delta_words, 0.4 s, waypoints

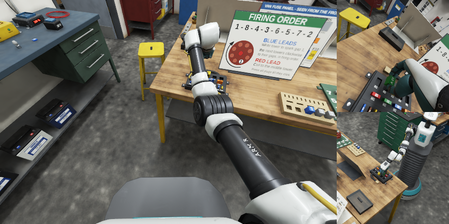R 174 426 638, 1 100 1, 30 -1 95, 23, tips 14 28 124, 23 66 125, 6 67 125, -10 43 56, -22 41 51. Base. Camera 531, 0 81 59, 100 0 0

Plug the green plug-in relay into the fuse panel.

R left 18 down 28 away 4 tipaway 0 close 15t501512497i499494498m500493498r500500500l501499501 B500500500
